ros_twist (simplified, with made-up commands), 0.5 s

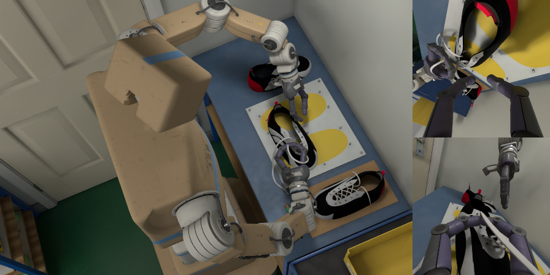R 383 25 85, 25 97 2, 91 -24 35, 0, tips 0 -8 131, 0 5 131. L 460 87 118, 5 -57 -82, 73 58 -35, 20, tips 0 19 146, 0 -18 147. Base. Camera 51 -580 1660, 5 43 -90, 92 -37 -12

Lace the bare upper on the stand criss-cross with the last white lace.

right_twist: {linear: {x: -0.003, y: 0.007, z: -0.029}, angular: {x: -0.27, y: -0.60, z: 0.04}}
right_gripper: {position: 0.000}
right_thumb: {thumb_x: 0.000, thumb_y: 0.000, thumb_z: 0.000}
right_index: {index_x: 0.000, index_y: 0.000, index_z: 0.000}
left_twist: {linear: {x: 0.000, y: 0.000, z: 0.000}, angular: {x: 0.00, y: 0.00, z: 0.00}}
left_gripper: {position: 0.020}
left_thumb: {thumb_x: 0.000, thumb_y: 0.000, thumb_z: 0.000}
left_index: {index_x: 0.000, index_y: 0.000, index_z: 0.000}
cmd_vel: {linear: {x: 0.000, y: 0.000}, angular: {z: 0.000}}
